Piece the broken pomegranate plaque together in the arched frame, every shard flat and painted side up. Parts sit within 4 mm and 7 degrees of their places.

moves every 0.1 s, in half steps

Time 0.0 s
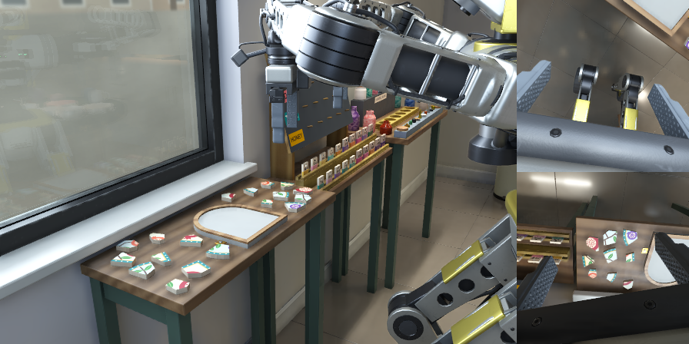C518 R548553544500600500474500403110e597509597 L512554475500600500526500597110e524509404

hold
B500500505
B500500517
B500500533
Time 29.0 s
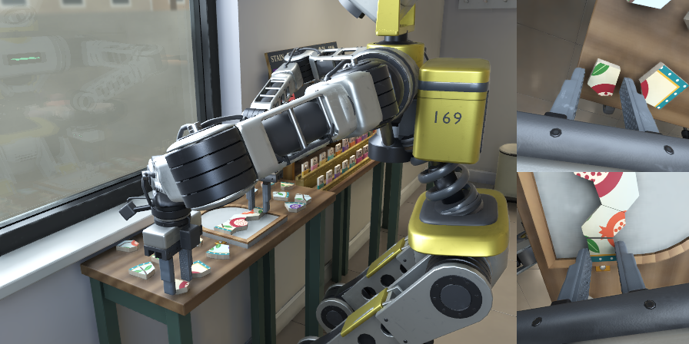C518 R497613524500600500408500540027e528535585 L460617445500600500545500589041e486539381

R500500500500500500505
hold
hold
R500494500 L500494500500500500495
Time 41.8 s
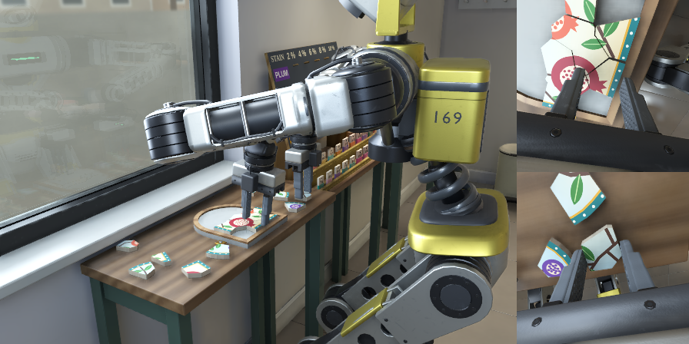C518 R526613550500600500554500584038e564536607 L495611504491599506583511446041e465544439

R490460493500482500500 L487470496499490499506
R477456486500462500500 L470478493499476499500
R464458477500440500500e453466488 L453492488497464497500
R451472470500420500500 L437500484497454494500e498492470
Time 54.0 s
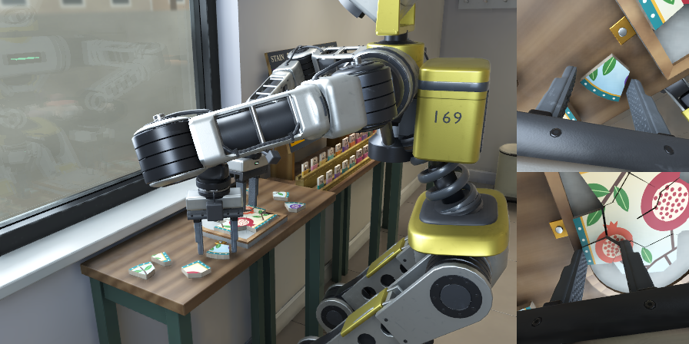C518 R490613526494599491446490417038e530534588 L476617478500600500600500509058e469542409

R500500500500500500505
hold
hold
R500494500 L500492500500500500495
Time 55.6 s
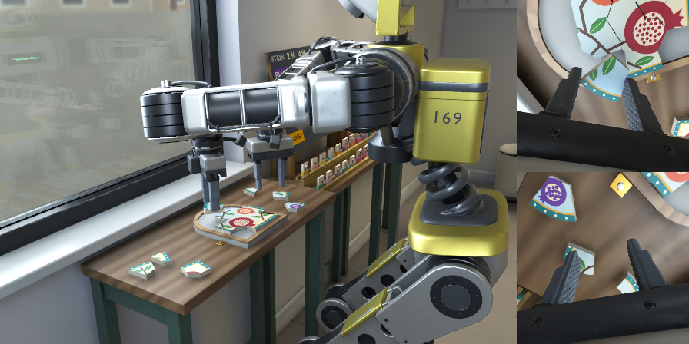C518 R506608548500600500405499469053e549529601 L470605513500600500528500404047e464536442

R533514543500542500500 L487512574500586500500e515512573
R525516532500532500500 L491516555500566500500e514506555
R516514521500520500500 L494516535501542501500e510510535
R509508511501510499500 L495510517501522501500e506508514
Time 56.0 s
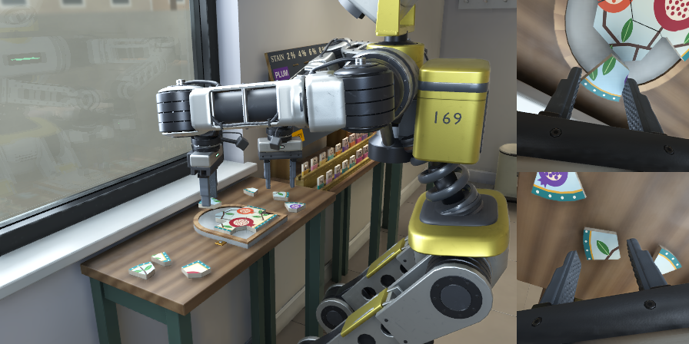C518 R511611556500600500400500494053e558530605 L467608526500600500478500402047e467538455

R503504503 Le501502504
R500502500500500500500
hold
L500498500
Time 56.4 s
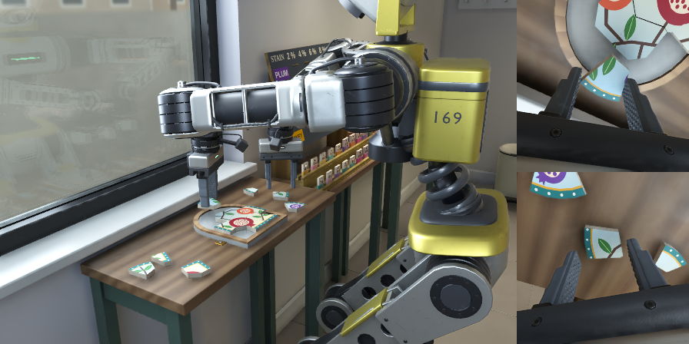C518 R512611556500600500400500495053e558531605 L467608526500600500475500403047e468538455

hold
L500500500
R500504500 L500506500501502499500
R500508500 L501512501500504497500
R500508500 L500514500
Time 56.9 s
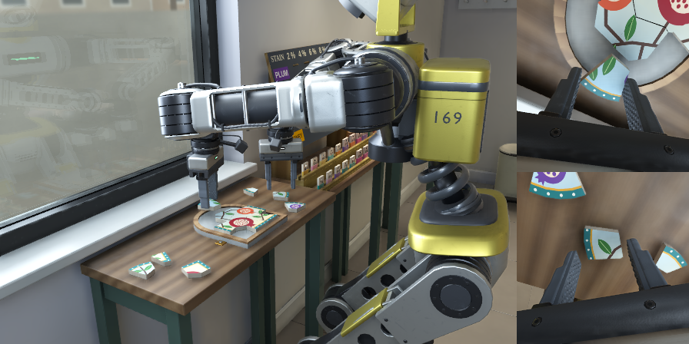C518 R512612556500600500400500495053e558531605 L467609526501600500473500404047e468539456

R500508500 L503514500
R500508500 L504510499
R500510500 L506506497
R500510500 L506502497
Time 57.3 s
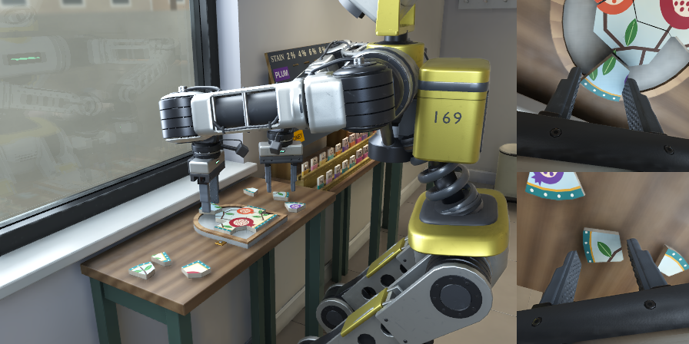C518 R512614556500600500400500495053e558532605 L468612526501600500473500404047e468540456

R500508500 L504502499
R500508500 L501504499
R500510500 L500508500
R500508500 L500508500
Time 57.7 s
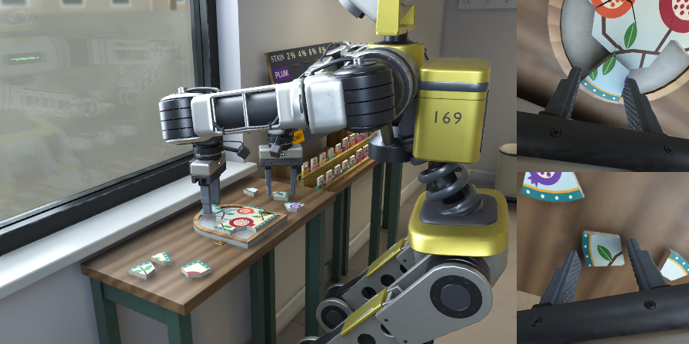C518 R512616556500600500400500495053e557533605 L469613526501600500473500404047e468541456

R501506501 L499506501
hold
R500500500
L500500500
hold
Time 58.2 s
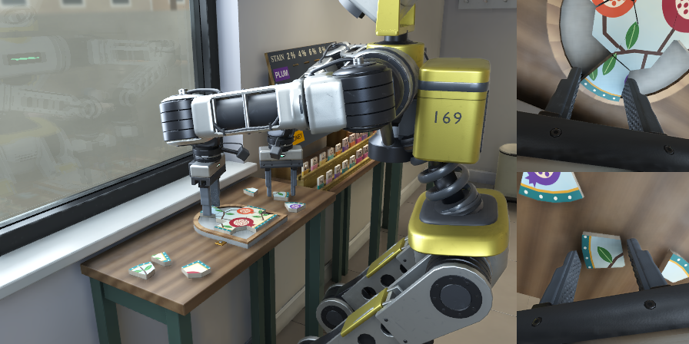C518 R512616556500600500400500495053e557533605 L468614526501600500473500404047e468542456

R500500500500500500485 L500500500500500500510
L500500500500500500504
hold
hold
R500498500500500500494
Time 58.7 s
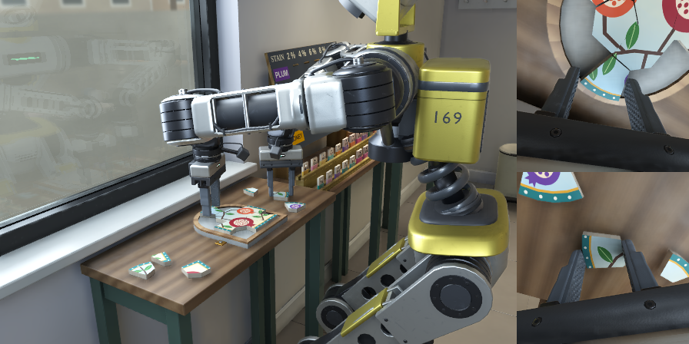C518 R512616556500600500400500495042e557533605 L468614526501600500473500404051e468542456

R500488500 L500492500
R499476499 L500482497
R496466493500508500500 L497470492501496501500
R487458485500520500500e484478496 L494466483501492501500
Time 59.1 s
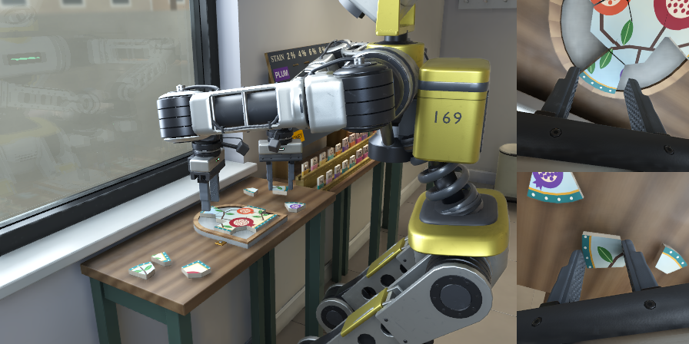C518 R511611555500600500400500500042e558531605 L468609525500600501475501403051e467540454

R471456467500542500500e463480486 L488476466500484500500
R457460450500564500500 L481492445499476499500
R445476436500580500500 L473500430500470500500
R438492429500592500500e416504452 L472502423500466500500
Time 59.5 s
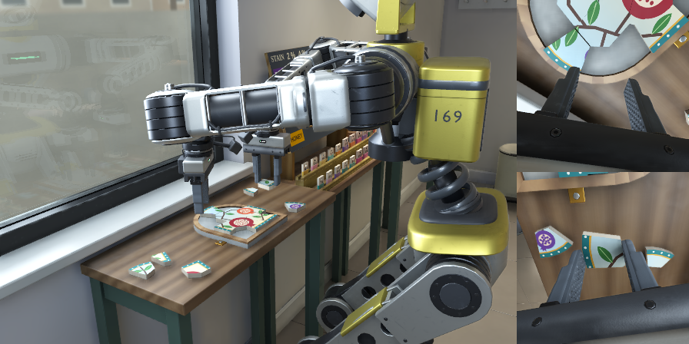C518 R503604546500600500409500541042e546529600 L464607514500600501491501400051e465537443

R435500426500598500500e416506443 L472502420500464500500e493490424
R434500425501598501500e424508440 L472500417500464500500
R435498423501598501500e430512435 L472498417500464500500
R435500423499600501500e435516429 L472502417499464499500
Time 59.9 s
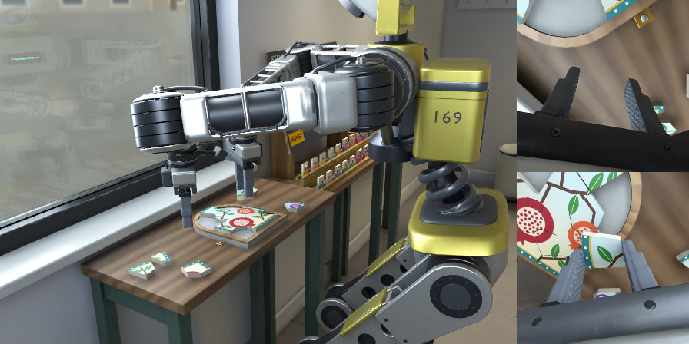C518 R487604527501600500469500595042e528531586 L457607494500600501522501402051e464536425

R434504425499600501500e442512427 L470506418499464499500
R437508428500596503500e448514425 L472510420499464499500
R444512434501586501500 L475512425500468500500
R452514446500574500500 L479512438499474501500
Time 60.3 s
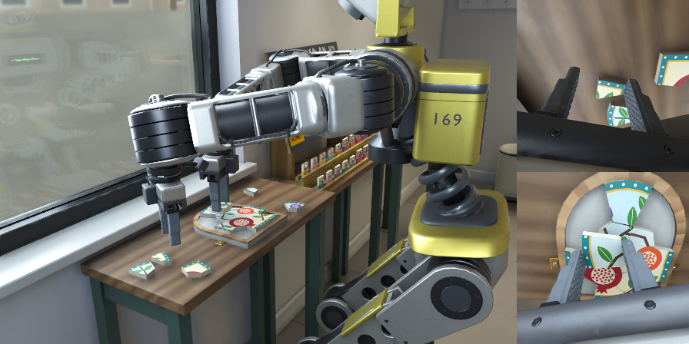C518 R474606511501600500536499593042e517535569 L451609477500600501546501411051e468536410

R467512462499552501500 L487514459499482501500
R480510478500530503500 L491512478500490500500
R491506492 L496506490
R499502499500504500500
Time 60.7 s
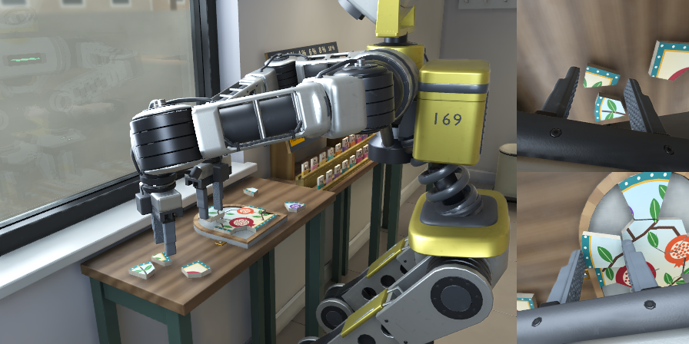C518 R470608507500600500554500584042e514537562 L450611472500600501552501414051e469537405

hold
hold
R497506500 L500504500
R497512500 L500506500
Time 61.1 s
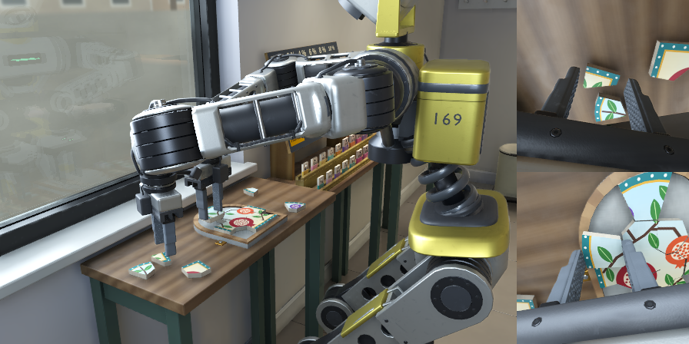C518 R470609507500600500555500584042e514537562 L450612472500600501552501414051e469537405

R499514499 L500508500499498499500
R500512500 L500508500
R504510501 L500510500
R510506501501500499500 L500510500
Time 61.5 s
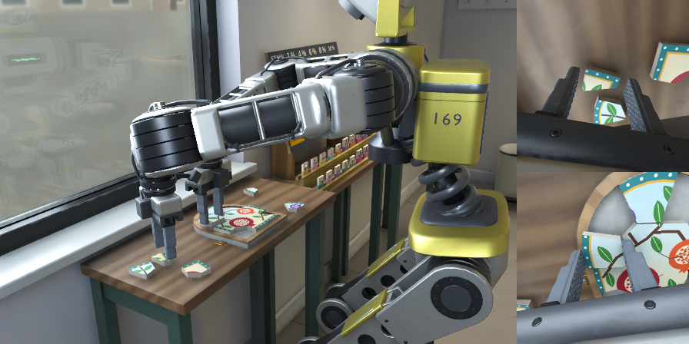C518 R470611507500600500555500584042e514539562 L450614472500600500552500415051e469538406

R510502501503500497500 L501508501
R507500501506500497500 L500508500
R503502500506500497500 L500508500
R500506500507500496500 L500510500
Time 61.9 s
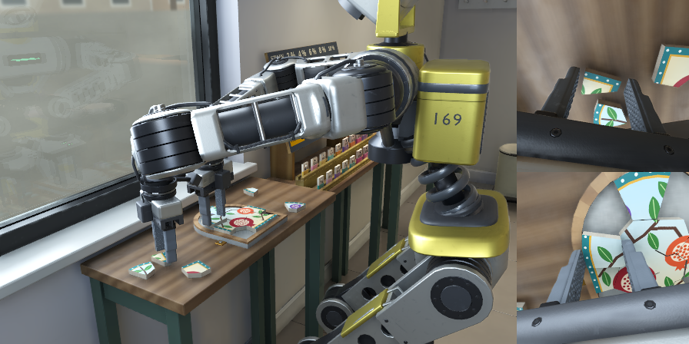C518 R471612507503600504554495584042e513539560 L450616472500600500552500415051e469539406

R499506499507500496500 L500508500
R497504497507500496500 L500506500
R499502499
hold
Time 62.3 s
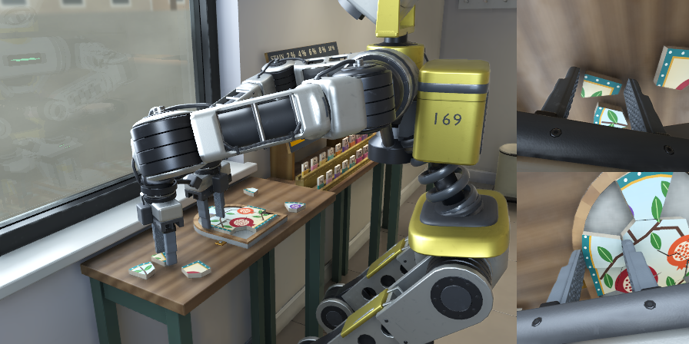C518 R471613507505600508554491583042e512539557 L450617473500600500552500415051e469539407

hold
hold
R500500500500500500510 L500500500500500500486
R500500500500500500504
hold
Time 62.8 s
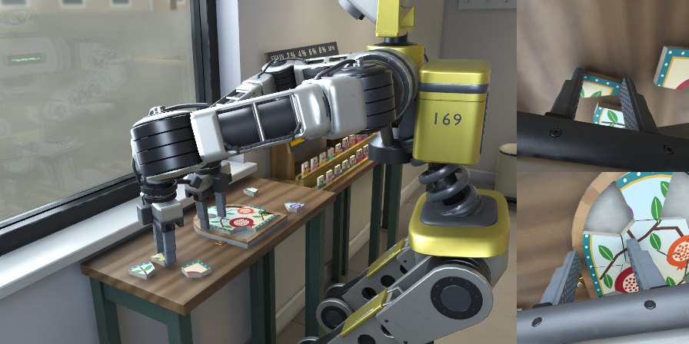C518 R471613507505600508554491583050e512539557 L450617473500600500552500415041e469539407

hold
R500498500 L500498500500500500495
R500492500 L500488500
R500482503500498500500 L501476501e500484497
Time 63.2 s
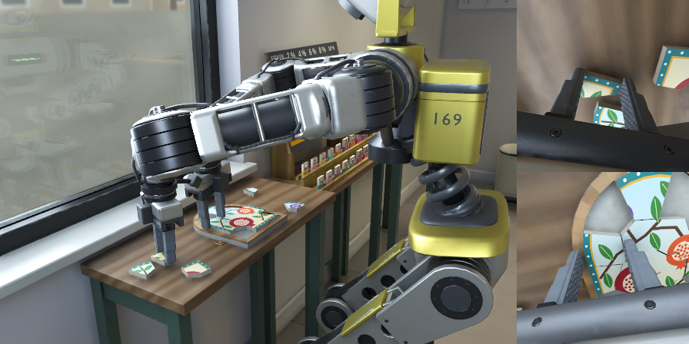C518 R471612507505600508554491583046e512539557 L450616473500600500552500415041e469539406

R504474510500492500500 L509466508500498500500e499478499
R507472521497482500504 L522458518500494500500
R515482545496460501500 L546456539500488500500
R522492572494440503500 L569458561500482500500
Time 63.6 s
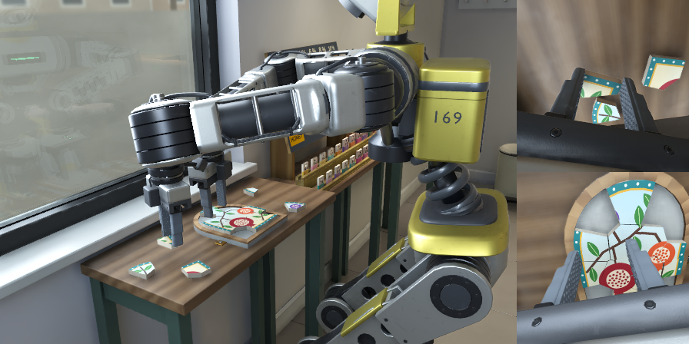C518 R473607512503600507540492591050e514535564 L455607477500600500556500417041e468535408

R530500593492422500500 L589476578500478500500
R534500603490412499500 L599492587500474500500e480504584
R537500608492408500500 L605500590499472499500e483506601
R539502610494406500500 L606500592500472500500
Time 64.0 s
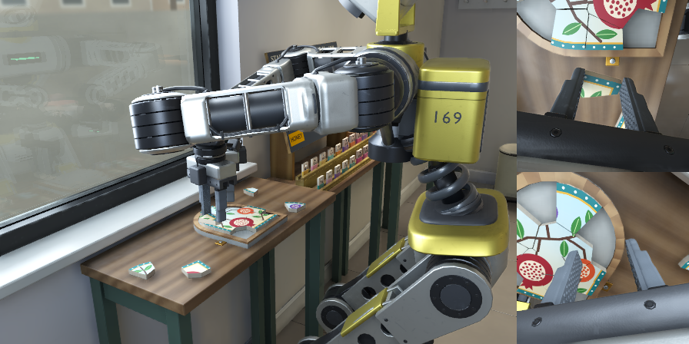C518 R480607534499600501478499598050e527533585 L476604495500600500571500429041e464535426

R539504610497406497500 L606502592501470499500
R536506607500408497500 L605506590501470499500
R534512597501416499500 L593512582500474500500
R530516582500428500500 L579516568500480500500
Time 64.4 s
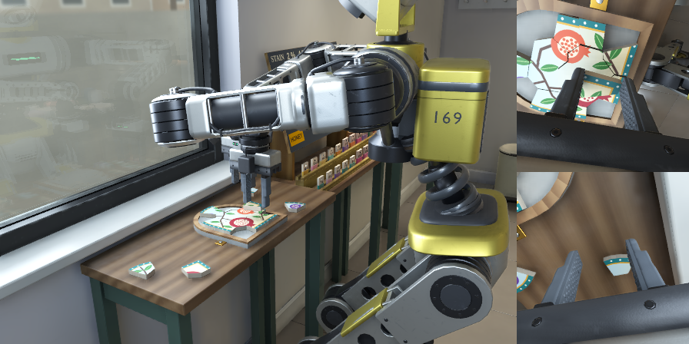C518 R488608557500600500422500562050e543532598 L498605515500600499584500446041e467540451

R519516555500450500500 L553514546501486499500
R510512532500472500500 L530512526501492499500
R503506514501488499500 L512508511
L503502503500498500500
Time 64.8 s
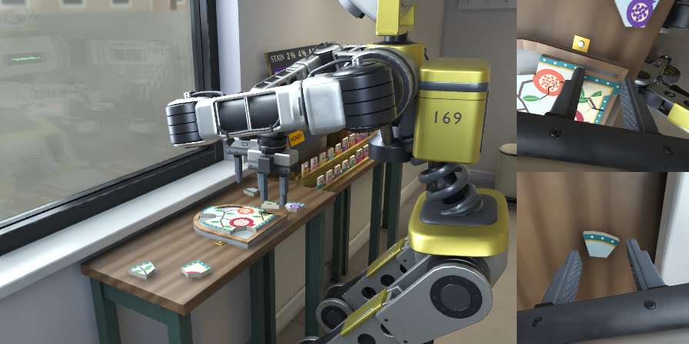C518 R491611566500600500409500541050e549533601 L506608522500600500587500452041e470544460

hold
R500500500500500500500
hold
L500502500
R500504500 L501508499
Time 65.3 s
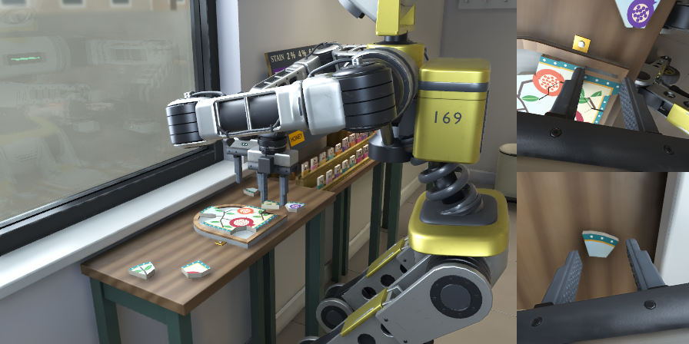C518 R491611566500600500408500540050e549533601 L506608522500600500588500452041e470544460

R500508500 L504512499501502501500
R501510499 L503514500e500500500
R501508499 L500514500
R500508500 L496510499
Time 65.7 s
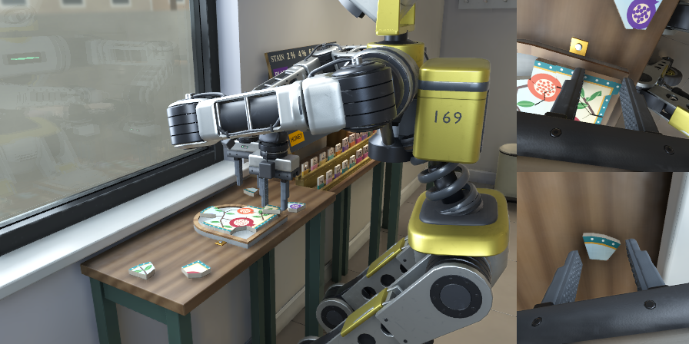C518 R491613566500600500408500540050e549533601 L507611522500600500587500451041e470544460

R499508501 L493506496501500501500
R500508500 L493502496503500503500
R500508500 L496500496501500504500
R500510500 L497502497503500506500
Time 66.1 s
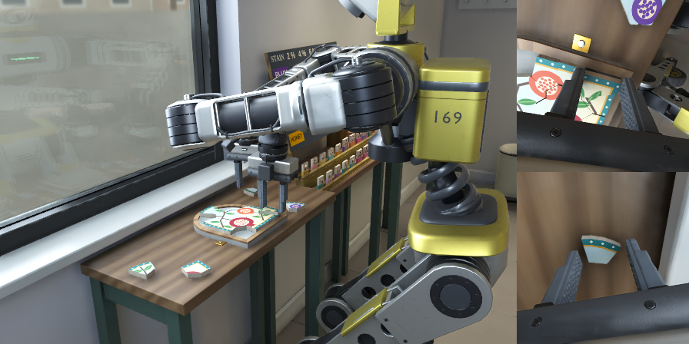C518 R491615566500600500408500540050e548534601 L506612521497600502587503451041e470544459

R500512500 L500506500504500507500
R500508500 L501506501506498508500
R500504500 L501504501504500507500
L500502500501500504500
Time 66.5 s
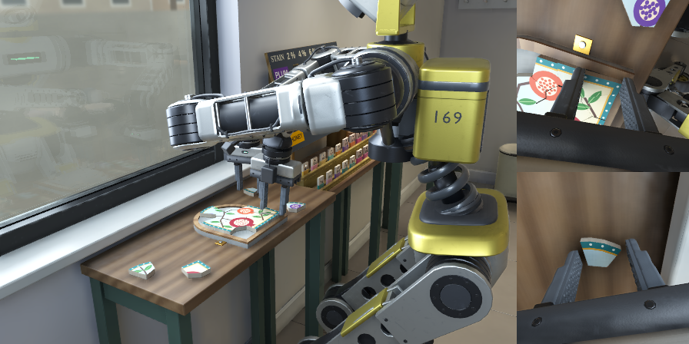C518 R491616566500600500408500540050e548535601 L506613521492600505587509452041e470545459

hold
hold
R500500500500500500485 L500500500500500500510
L500500500500500500505
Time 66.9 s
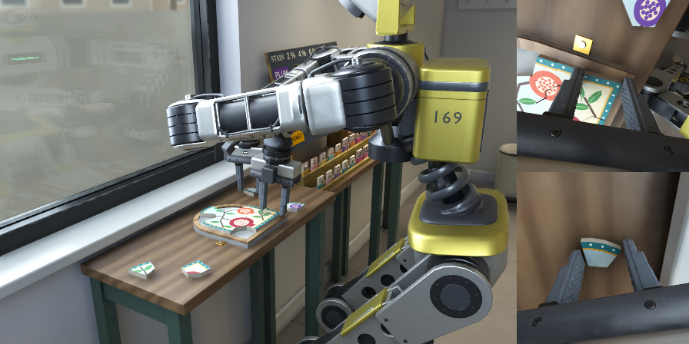C518 R491616566500600500408500540039e548535601 L506613521492600505587510452051e470545460

hold
hold
R500498500
R500488500500500500495 L500492500
R500476500500502500500 L499482499
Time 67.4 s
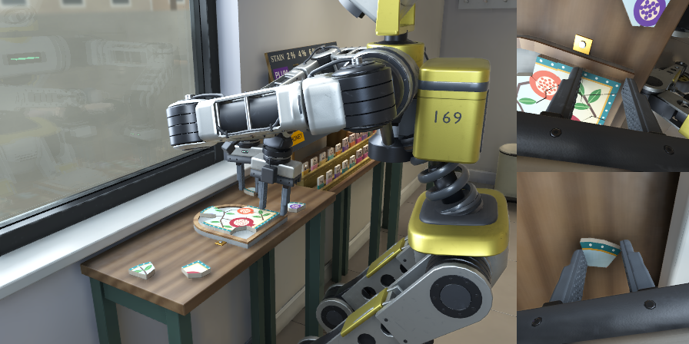C518 R491616566500600500408500540038e548535601 L506612521492600505587510452046e470544460

R499466496500508500500 L494474492500496500500
R497460492500520500500e497476500 L490472482499490499509
R497456480500542500500 L478480465497480497500
R497460472500564500500 L467492448499470496500
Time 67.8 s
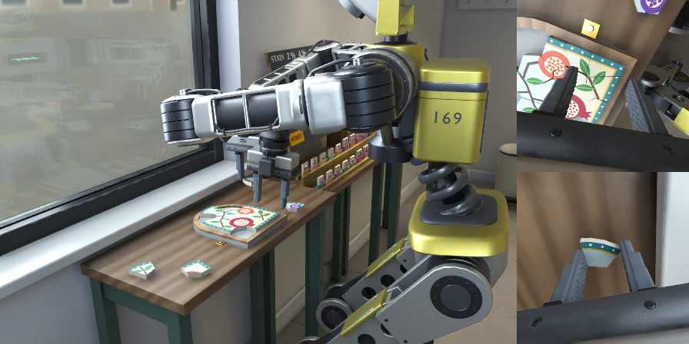C518 R490608564500600500414500551038e548530601 L504607518492600504590509457055e468542455

R494476463500584500500 L456500433498462493500
R491492458500596500500 L452502423498456493500e484494410
R491500455500600500500 L451502419498454493500
R494500455500600500500 L449500420498456493500
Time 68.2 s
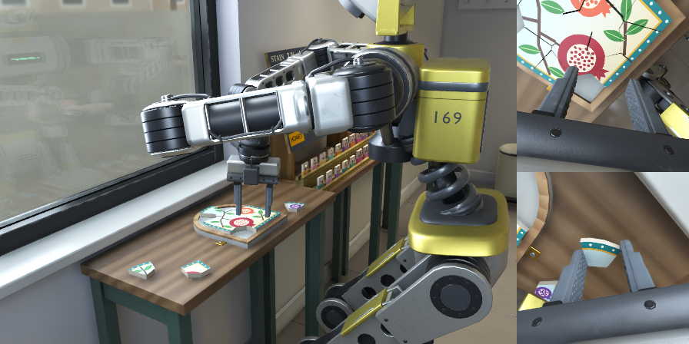C518 R489604555500600500471500596038e543530598 L493607501497600501599504490055e465541435

R494500455500600500500 L449500420498456493500
R492500456500600500500e470500479 L448500419499454496500
R492500456500602500500e469496478 L448500419499454499500
R492500456500602500500e471502478 L448500422500454500500e525488410
